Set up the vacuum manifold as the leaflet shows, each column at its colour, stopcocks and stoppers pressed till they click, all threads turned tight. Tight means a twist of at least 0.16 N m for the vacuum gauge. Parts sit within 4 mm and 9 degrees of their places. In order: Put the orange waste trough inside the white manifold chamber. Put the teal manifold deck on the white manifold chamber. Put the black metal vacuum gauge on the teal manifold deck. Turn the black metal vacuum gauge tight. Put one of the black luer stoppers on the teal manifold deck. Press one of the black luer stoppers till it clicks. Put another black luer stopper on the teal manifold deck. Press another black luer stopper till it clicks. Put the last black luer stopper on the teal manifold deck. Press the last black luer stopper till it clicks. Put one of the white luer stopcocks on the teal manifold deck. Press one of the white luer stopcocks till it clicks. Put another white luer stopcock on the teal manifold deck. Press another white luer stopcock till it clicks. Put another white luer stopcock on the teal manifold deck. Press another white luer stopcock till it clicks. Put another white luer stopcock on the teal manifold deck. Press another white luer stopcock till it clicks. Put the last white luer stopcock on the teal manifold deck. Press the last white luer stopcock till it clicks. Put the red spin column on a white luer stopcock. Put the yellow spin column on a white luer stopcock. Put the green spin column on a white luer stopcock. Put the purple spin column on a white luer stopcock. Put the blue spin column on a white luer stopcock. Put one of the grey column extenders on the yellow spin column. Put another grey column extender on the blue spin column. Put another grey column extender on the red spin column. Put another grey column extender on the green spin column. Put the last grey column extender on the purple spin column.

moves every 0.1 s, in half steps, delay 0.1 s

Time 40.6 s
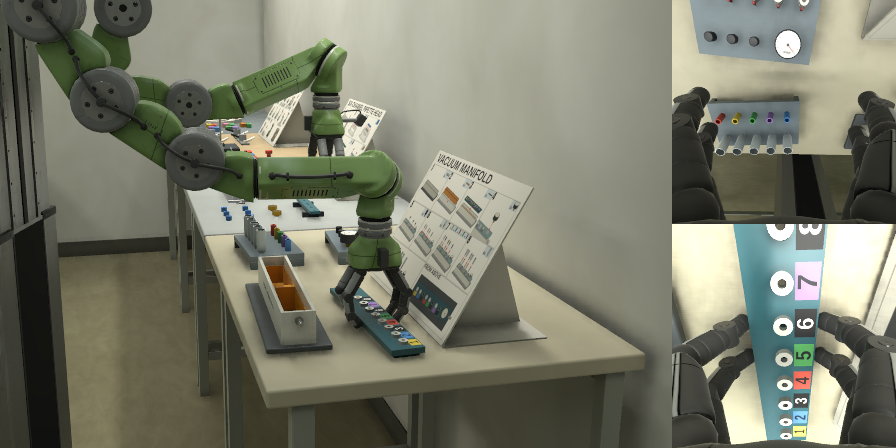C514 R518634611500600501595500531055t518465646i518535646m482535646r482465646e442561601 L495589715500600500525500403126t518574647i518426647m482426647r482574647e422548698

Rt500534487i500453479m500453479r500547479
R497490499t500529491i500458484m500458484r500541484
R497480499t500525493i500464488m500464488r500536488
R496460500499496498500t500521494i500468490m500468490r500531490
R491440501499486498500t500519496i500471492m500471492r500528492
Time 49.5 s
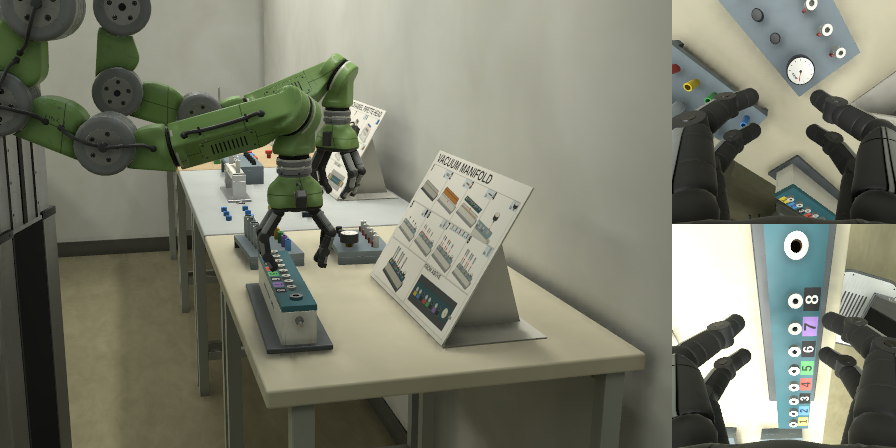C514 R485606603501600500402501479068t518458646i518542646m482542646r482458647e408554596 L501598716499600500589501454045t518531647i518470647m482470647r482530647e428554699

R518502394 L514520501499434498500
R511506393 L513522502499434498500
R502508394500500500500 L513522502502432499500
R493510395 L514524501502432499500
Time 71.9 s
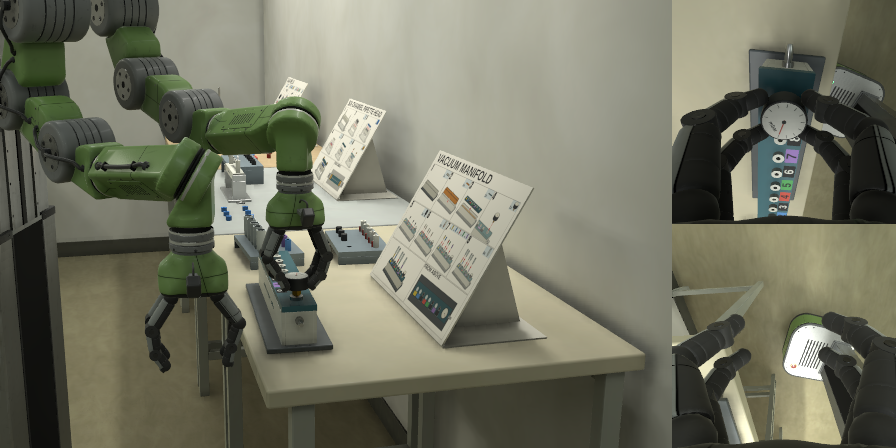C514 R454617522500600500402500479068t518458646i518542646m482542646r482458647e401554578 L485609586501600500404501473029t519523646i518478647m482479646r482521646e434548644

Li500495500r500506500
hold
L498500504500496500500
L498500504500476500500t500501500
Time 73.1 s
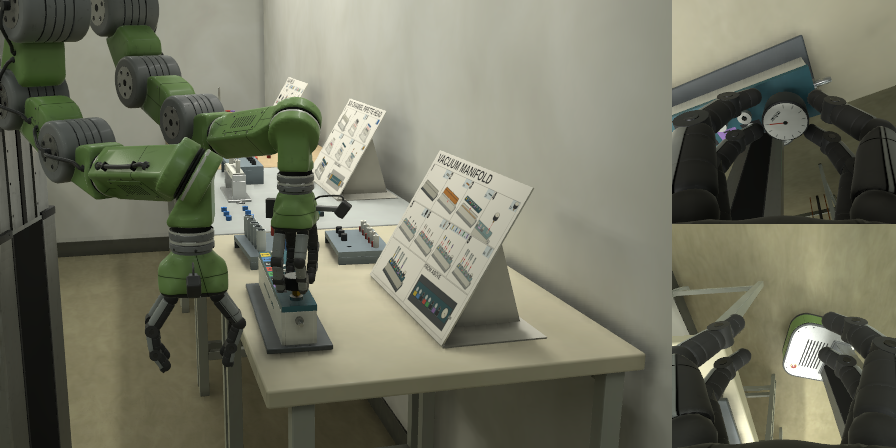C514 R454617522500600500402500479068t518458646i518542646m482542646r482458647e401554578 L485609586500600501492500400040t519528646i518472647m482472646r482528646e434551644

L499498503499398498500
L498500504500396500500
L497498502500396500500
L497498502500396500500
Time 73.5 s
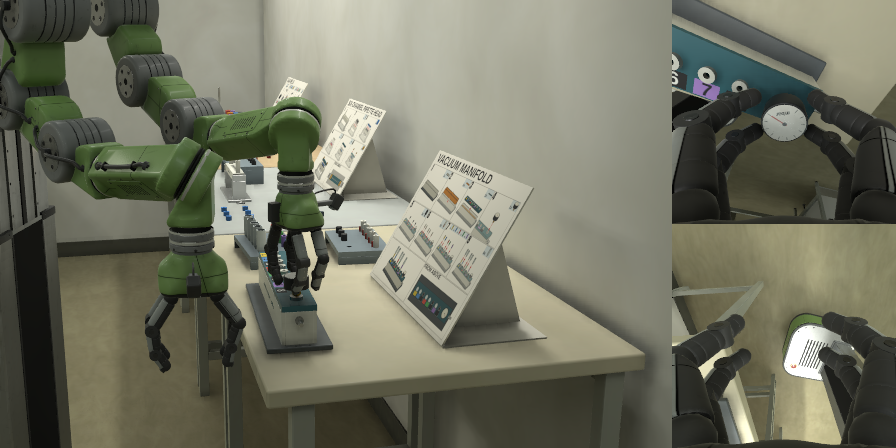C514 R454617522500600500402500479068t518458646i518542646m482542646r482458647e401554578 L486609586500600500564500423040t519528646i518472647m482472646r482528646e434552644

L498498501500398500500
L499496503500398500500
L498500504500396500500
L499498503500396500500
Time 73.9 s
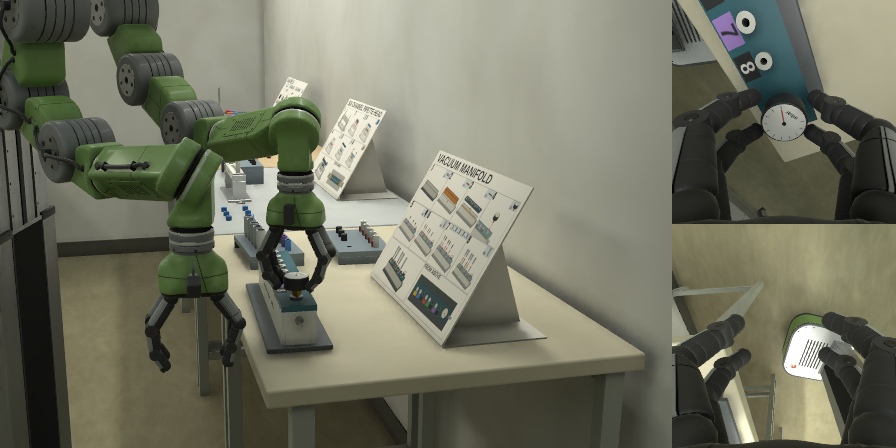C514 R454617522500600500402500479068t518458646i518542646m482542646r482458647e401554578 L486609586500600500599500489040t519528646i518472647m482472646r482528646e434553644

L497498502500396500500
L498498501500398500500
L497500502500398500500
L498498504500396500500
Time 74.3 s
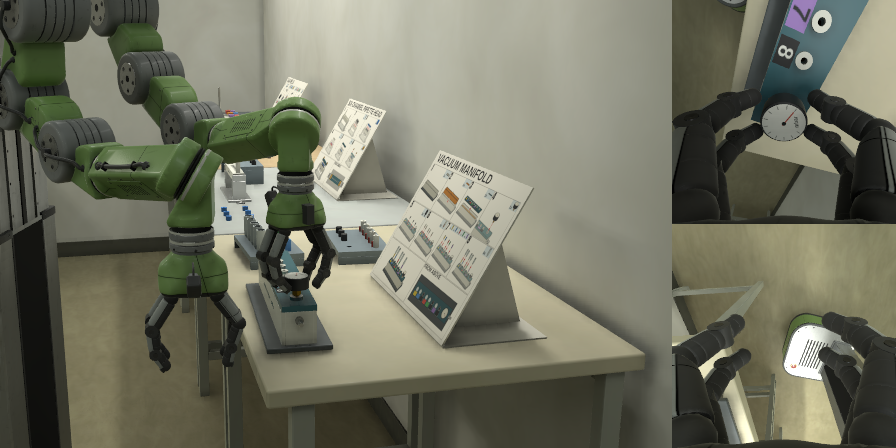C514 R454617522500600500402500479068t518458646i518542646m482542646r482458647e401554578 L486609586500600500579500561040t519528646i518472647m482472646r482528646e435554644

L499498503500396500500
L499498503500396500500
L497498502500396500500
L497498502500398500500
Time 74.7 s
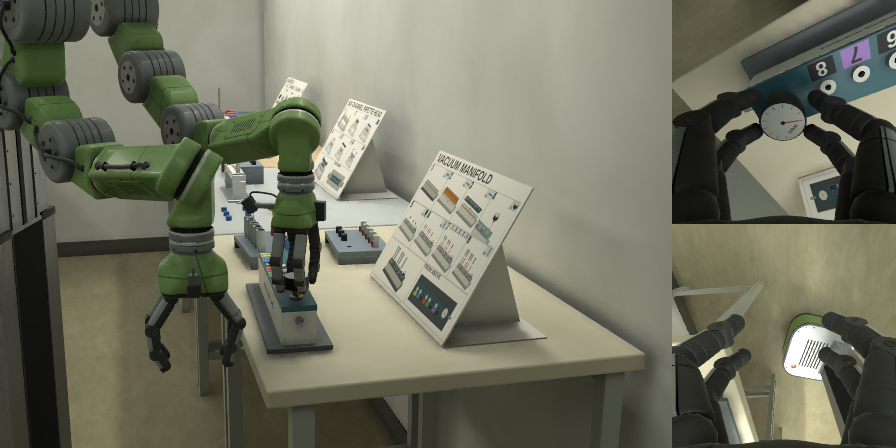C514 R454617522500600500402500479068t518458646i518542646m482542646r482458647e401554578 L486609586500600500514500599040t519528646i518472647m482472646r482528646e435555644

L498498504500398500500
L499498503500396500500
L499498503500400500500
L498496501499418498500
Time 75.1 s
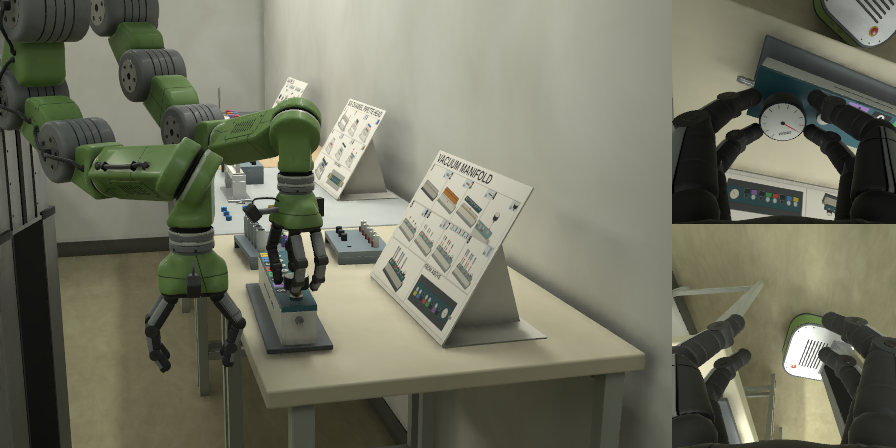C514 R454617522500600500402500479068t518458646i518542646m482542646r482458647e401554578 L486609586500600500441500581040t519528646i518472647m482472646r482528646e435555644

L497498502499440498500
L498500504500468500500
hold
hold
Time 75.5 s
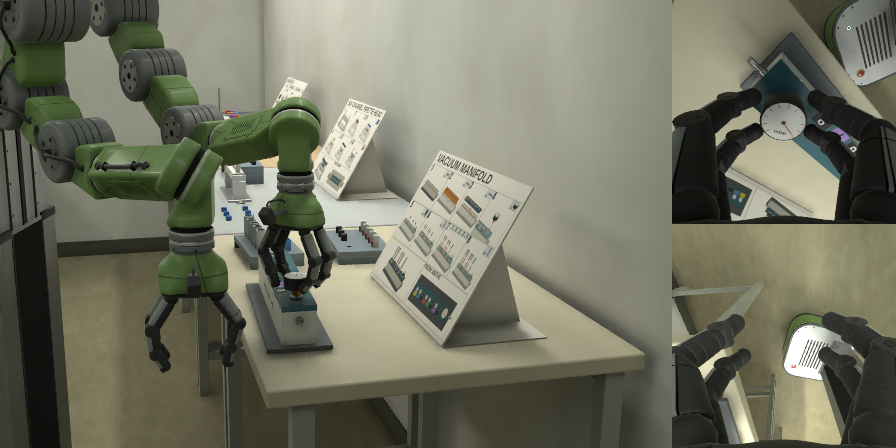C514 R454617522500600500402500479068t518458646i518542646m482542646r482458647e401554578 L486609586500600500416500554040t519528646i518472647m482472646r482528646e435555644

L497498502
Lt500498500i500503500m500502500r500497500
Lt500492500i500509500m500507500r500492500
Lt500494500i500505500m500505500r500495500
Lt500496499i500507498m500506499r500494498
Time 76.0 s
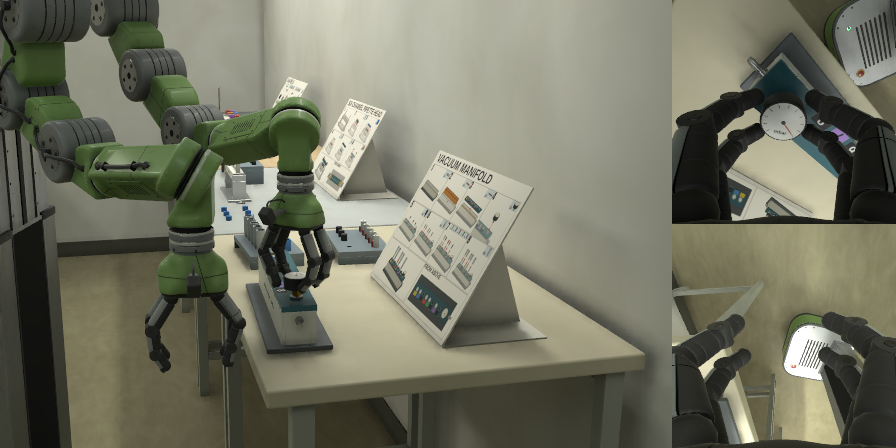C514 R454617522500600500402500479068t518458646i518542646m482542646r482458647e401554578 L485609586500600500416500554031t519524646i518476647m482476646r482524647e435555644

Lt500499500i500502500m500501500r500498500
Lt500496500i500505500m500504500r500496500
Lt500497501i500499501m500503501
Lt500496501i500499500r500496501
Lt500499500i500504499m500501500r500498500
Lt500496498i500511497m500507498r500493498
L499500503t500495497i500513496m500509496r500492496
L499502503
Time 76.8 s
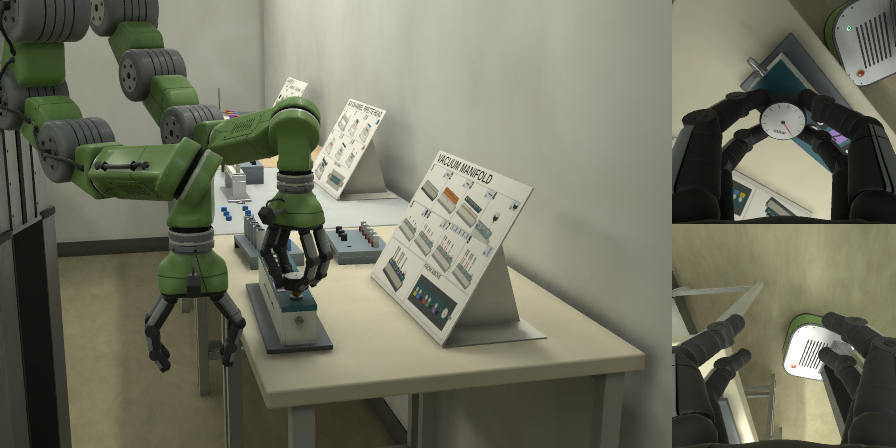C514 R454617522500600500402500479068t518458646i518542646m482542646r482458647e401554578 L485609586500600500416500554024t519519647i518480647m482479647r482519647e435555644

L498504504500504500500i500510497m500507497r500492497
L498504504500526500500i500509497m500506498
L498502504500552500500t499494498i500510497m500507498r500490497
L498502504500578500500t499493498i500511497m500508498r500489497
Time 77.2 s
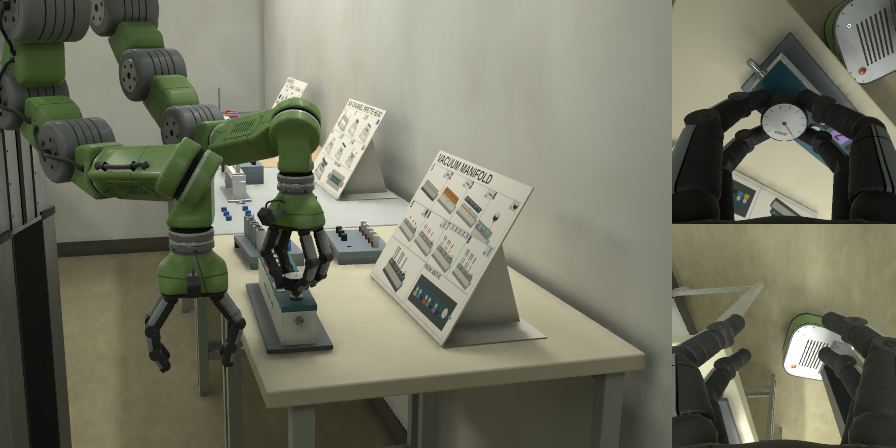C514 R454617522500600500402500479068t518458646i518542646m482542646r482458647e401554578 L486609586500600500420500560022t519519646i518481646m482482645r482519646e435555644

L498502504500594500500t499492498i500513496m500510497r500488496
L498502504500602500500
L498502504500606500500
L498502504500606500500
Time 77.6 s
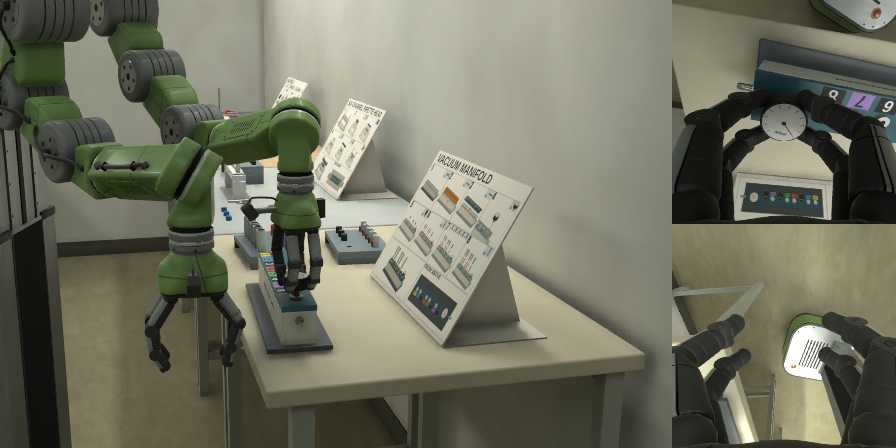C514 R454617522500600500402500479068t518458646i518542646m482542646r482458647e401554578 L486609586500600500473500596021t519518646i518481646m482481646r482518646e435555644

L498502504500606500500
L498502504500604500500
L498502504500604500500
L498502504500606500500
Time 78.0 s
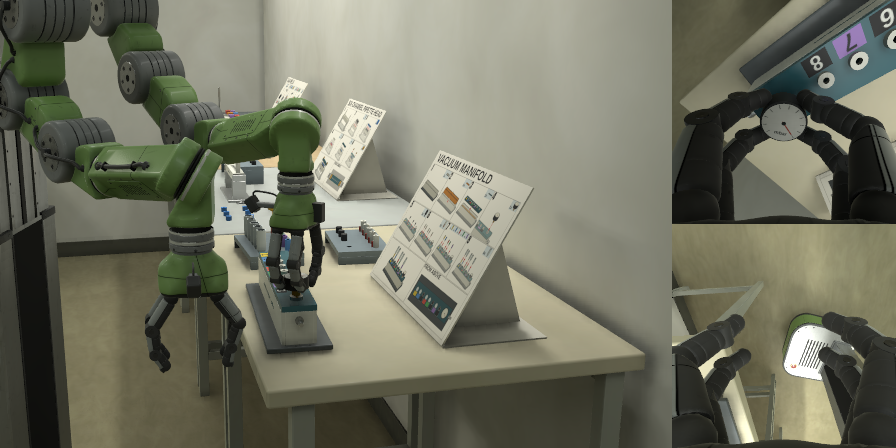C514 R454617522500600500402500479068t518458646i518542646m482542646r482458647e401554578 L486610586500600500548500588021t519518646i518481646m482481646r482518646e435554644

L498502504500606500500
L498502504500604500500
L498502504500604500500
L498502504500606500500
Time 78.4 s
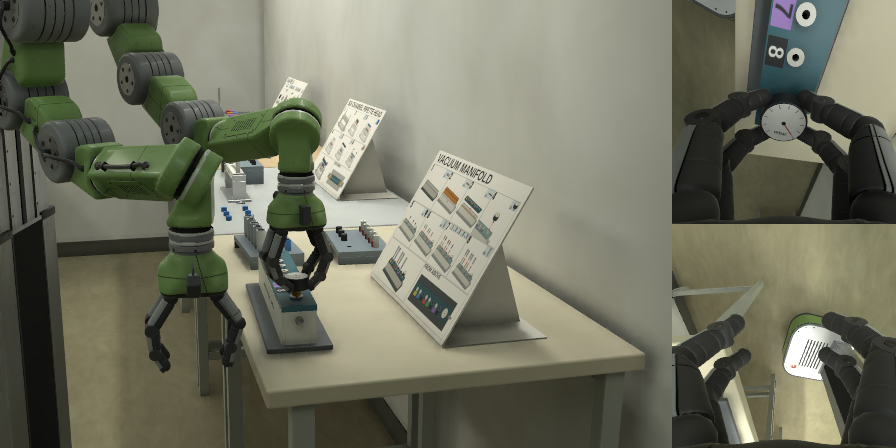C514 R454617522500600500402500479068t518458646i518542646m482542646r482458647e401554578 L486610586500600500595500530021t519518646i518481646m482481646r482518646e435553644

L498502504500606500500
L498502504500604500500
L498502504500604500500
L498502504500606500500
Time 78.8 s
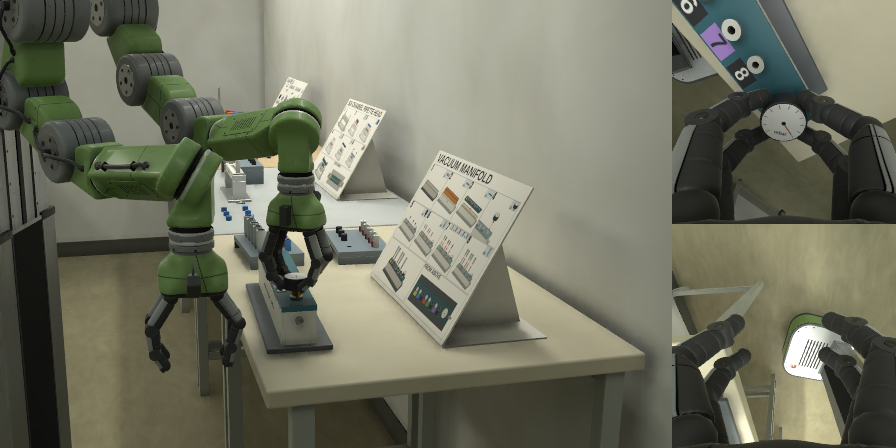C514 R454617522500600500402500479068t518458646i518542646m482542646r482458647e401554578 L486610586500600501589500455021t519518646i518481646m482481646r482518646e435552644

L498502504498606501500
L498502504498604501500
L498500504500604500500
L498500504500606500500
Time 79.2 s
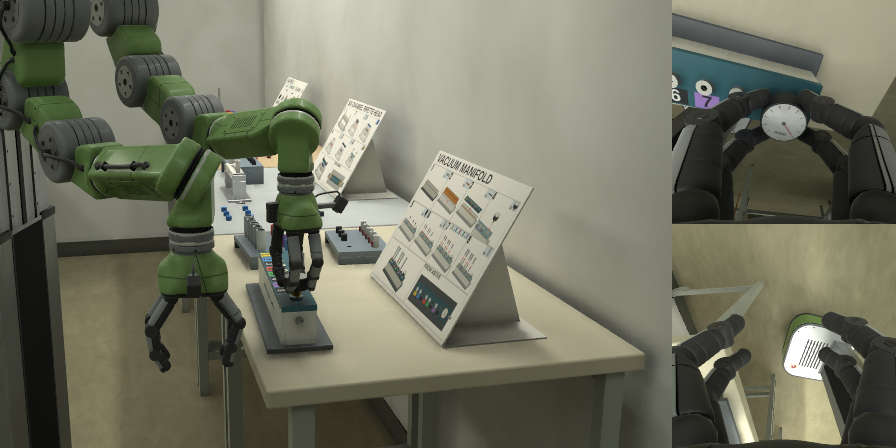C514 R454617522500600500402500479068t518458646i518542646m482542646r482458647e401554578 L486610586500600500532500405021t519518646i518481646m482481646r482518646e435551644

L498502504500604500500
L498500504498604501500
L498500504498604501500
L498500504500604500500
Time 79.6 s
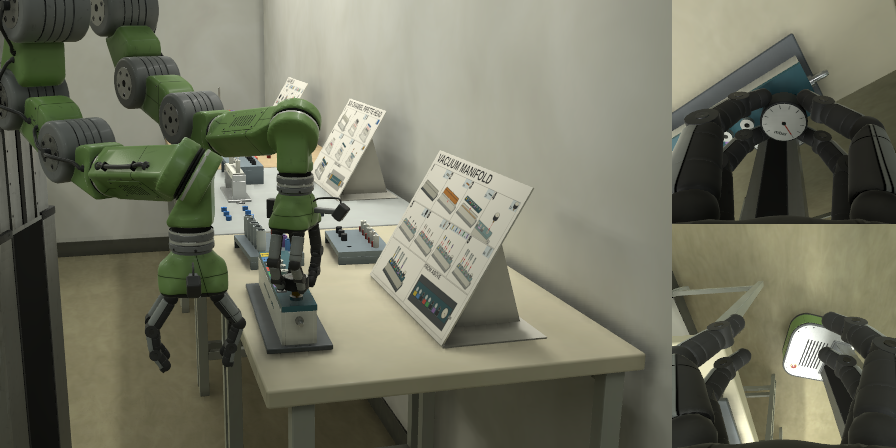C514 R454617522500600500402500479068t518458646i518542646m482542646r482458647e401554578 L485610586500600500456500410021t519518646i518481646m482482646r482518646e434549644

L498500504500600500500
L498500504500582500500e500498500
L498500504500558500500
L498500504500532500500
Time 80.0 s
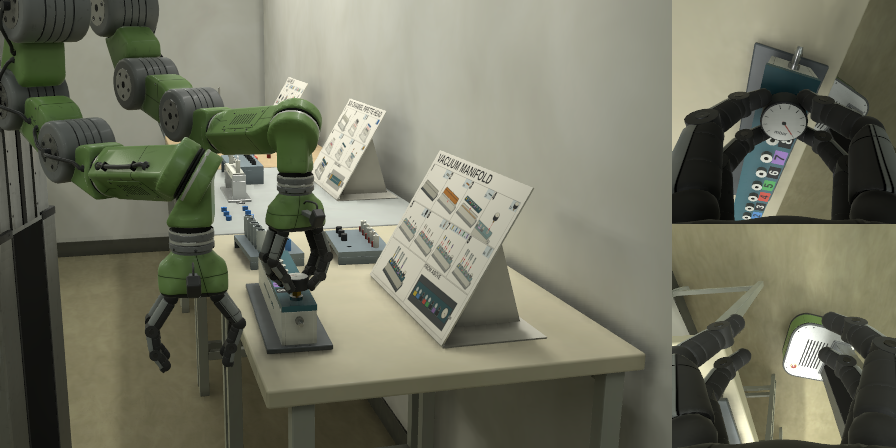C514 R454617522500600500402500479068t518458646i518542646m482542646r482458647e401555578 L486610586500600500408500460021t519518646i518481646m482482646r482518646e434548644

hold
hold
Lt500494497i500509497m500508497r500491497
L499500503500500500500t500498499i500503499m500503499r500497499
Lt500501500i500499500m500499500r500501500
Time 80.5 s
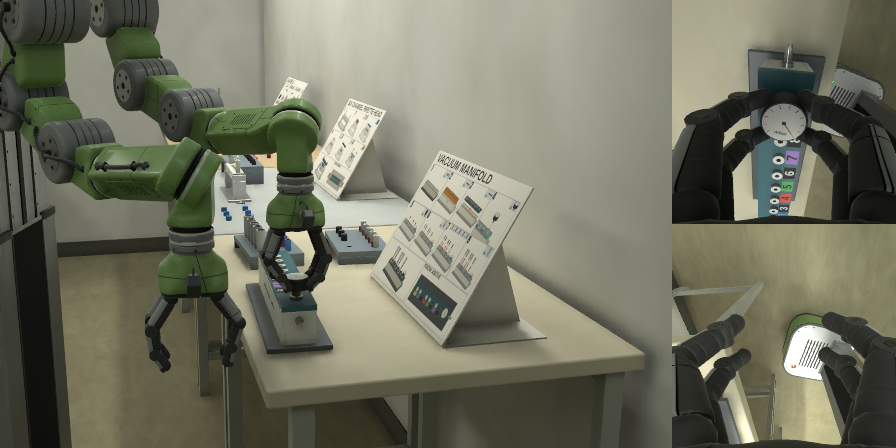C514 R454617522500600500402500479068t518458646i518542646m482542646r482458647e401555578 L486610586500600500404500473022t519519646i518481646m482481646r482519646e434548644

Lt500501500i500499500r500501500
Lt500502500i500498500m500498500r500502500
Lt500502500i500498500m500497500r500502500
Lt500506500i500494500m500493500r500506500
L497498502t499508500i500493500m500492500r500508500
Lm500495500r500506500
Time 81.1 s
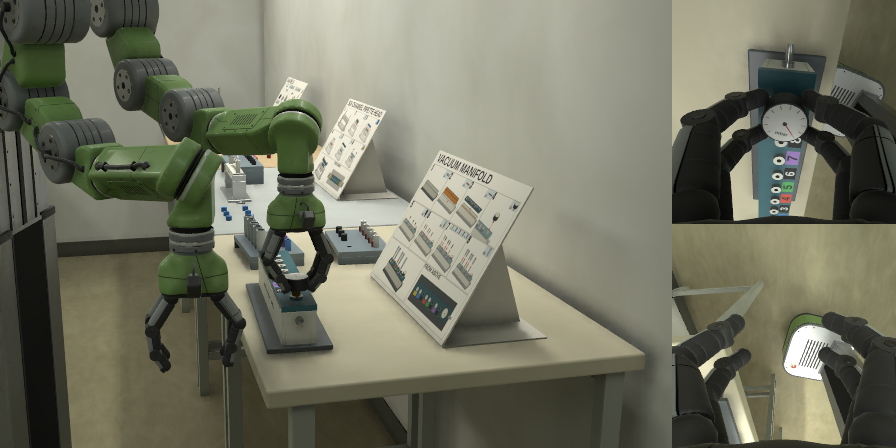C514 R454617522500600500402500479068t518458646i518542646m482542646r482458647e401555578 L486610586500600500404500473029t519523646i518478646m482478646r482522646e434548644

Lt500503500m500497500
L498498501500496500500m500499500
L498498501500474500500t500499500m500499500
L499498503500448500500m500500501
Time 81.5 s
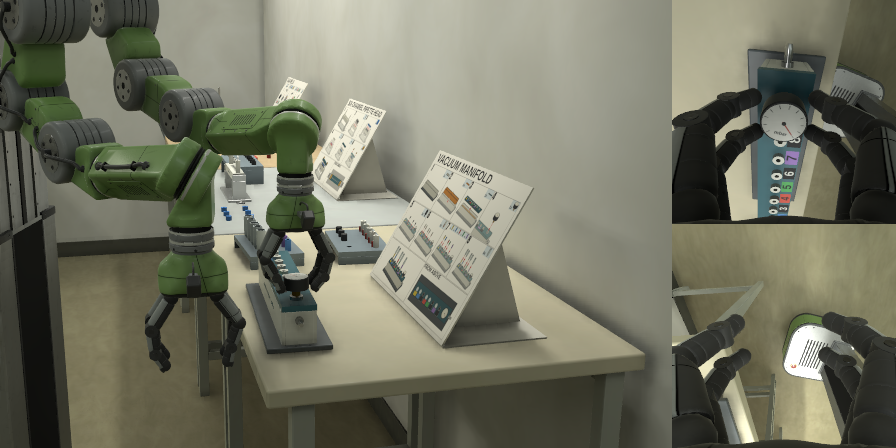C514 R454617522500600500402500479068t518458646i518542646m482542646r482458647e401555578 L485610586500600500404500472041t519529646i518472646m482472646r482528646e434548644

L499498503500424500500
L498498504500406500500
L497498502499398498500
L497498502499396498500
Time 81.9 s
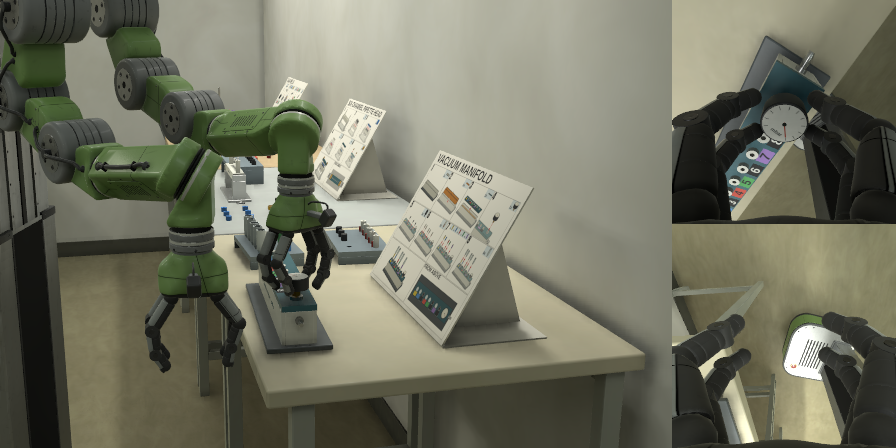C514 R454617522500600500402500479068t518458646i518542646m482542646r482458647e401555578 L486610586500600500431500428040t518528646i518472646m482472647r482528646e434549644

L498498501500398500500
L499498503500398500500
L499498503500396500500
L498498504500396500500
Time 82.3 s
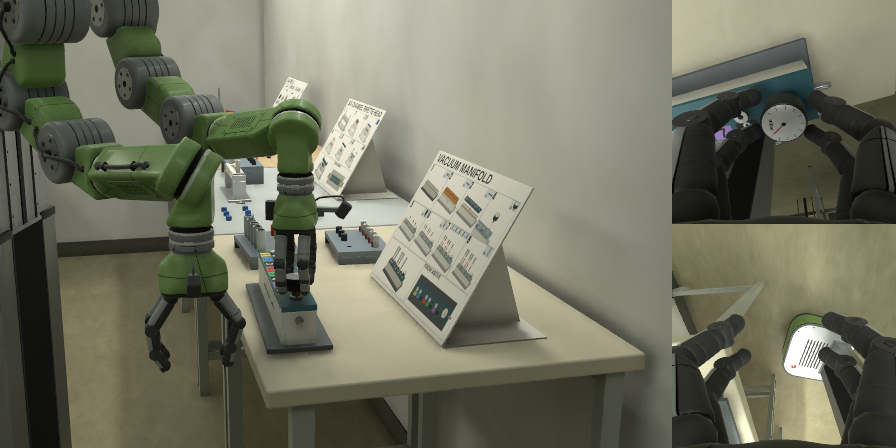C514 R454617522500600500402500479068t518458646i518542646m482542646r482458647e401555578 L486610586500600500501500400040t518528646i518472646m482472647r482528646e434551644

L497498502500396500500
L497498502500398500500
L499498503500398500500
L499500503500396500500
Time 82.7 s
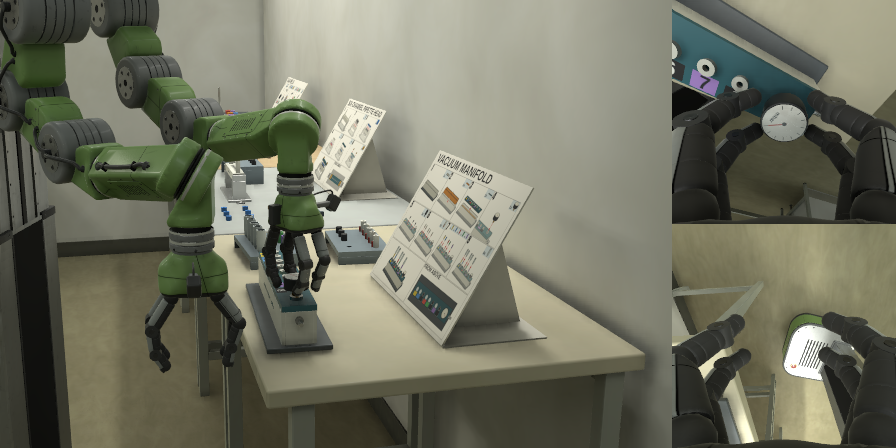C514 R454617522500600500402500479068t518458646i518542646m482542646r482458647e401555578 L485610586500600500570500429040t518528646i518472646m482472647r482528646e434553644

L498498501500396500500
L497498502500398500500
L498498504500398500500
L498498504500396500500
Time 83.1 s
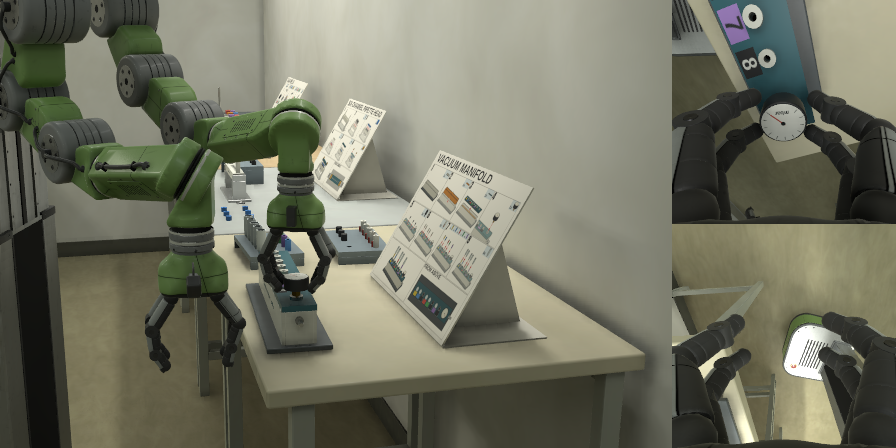C514 R454617522500600500402500479068t518458646i518542646m482542646r482458647e401555578 L486610586500600500600500498040t518528646i518472646m482472647r482528646e434554644

L499498503500396500500
L498498501500398500500
L497498502500398500500
L497498502500396500500
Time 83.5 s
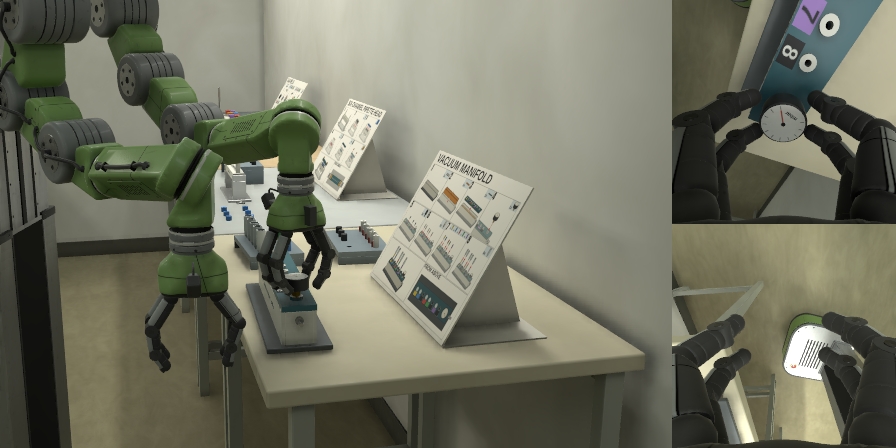C514 R454617522500600500402500479068t518458646i518542646m482542646r482458647e401555578 L486610586500600500573500568040t518528646i518472646m482472647r482528646e435555644

L498500504500396500500
L499498503500396500500
L499498503500398500500
L498496501500398500500
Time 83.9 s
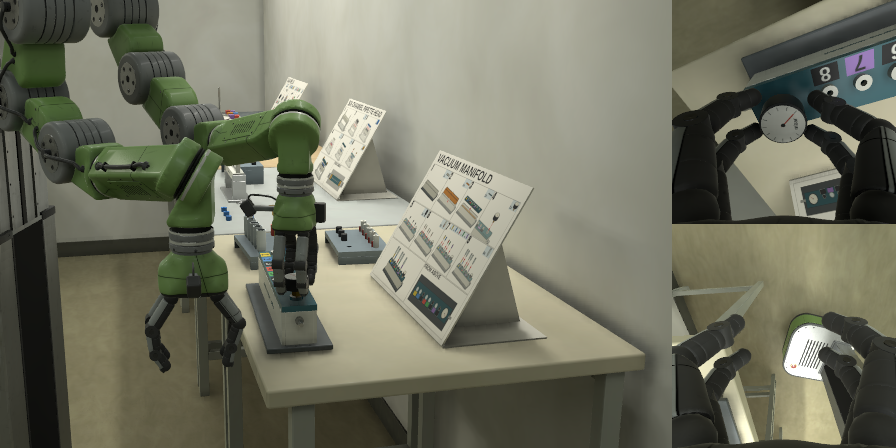C514 R454617522500600500402500479068t518458646i518542646m482542646r482458647e401555578 L485610586500600500505500600040t518528646i518472646m482472647r482528646e435555644

L497500502500396500500
L497498502500400500500
L498498504500418500500
L499498503499440498500
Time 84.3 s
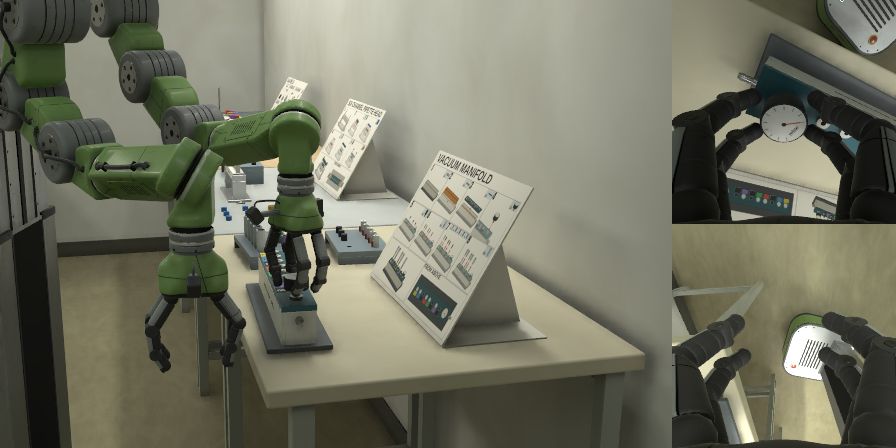C514 R454617522500600500402500479068t518458646i518542646m482542646r482458647e401555578 L485610586500600500435499576040t518528646i518472646m482472647r482528646e435555644

L499498503499468498500
hold
hold
Lt500498500i500502500m500503500r500498500
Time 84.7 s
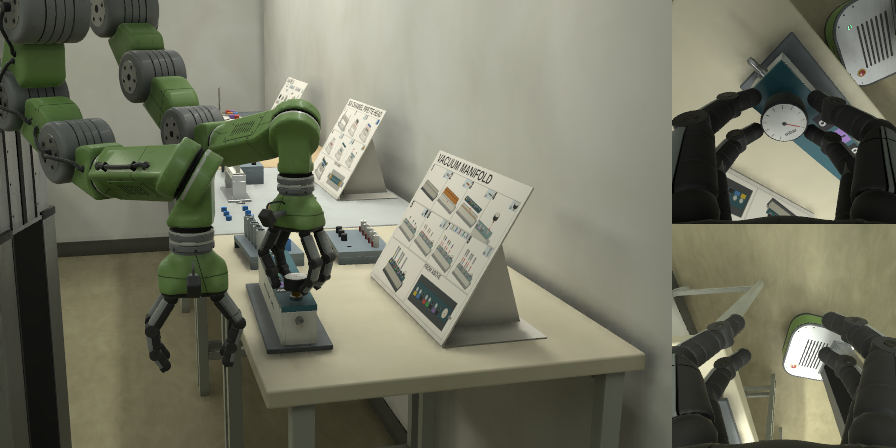C514 R454617522500600500402500479068t518458646i518542646m482542646r482458647e401555578 L486610586500600500416500555040t518528646i518472646m482472647r482528646e435556644

Lt500493500i500508500m500509500r500493500
Lt500489500i500511500m500510500r500489500
Lt500497500i500505499m500506499r500495500
Li500501500m500502500r500500501
Lt500499500i500502499m500503499r500499500
Lt500493498i500510497m500510497r500491497
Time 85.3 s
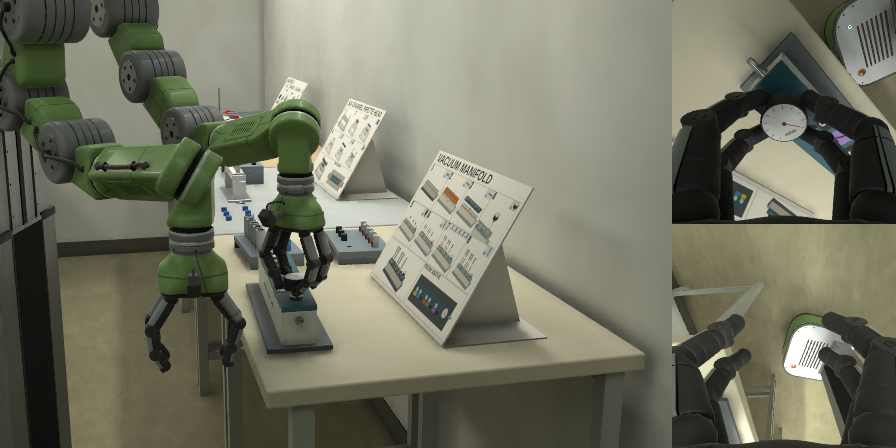C514 R454617522500600500402500479068t518458646i518542646m482542646r482458647e401555578 L486610586500600500416500555025t518521646i518480646m482481646r482520646e435556644

Lt500488496i500517494m500517494r500484494
Lt500487495i500519493m500519492r500482493
L497500502m500517493r500484494
L497502502500504500500t500488496i500517494
L497502502500524500500t500490497i500513496m500513495r500487496
L497502502500550500500t500492498i500512496m500512496r500489497
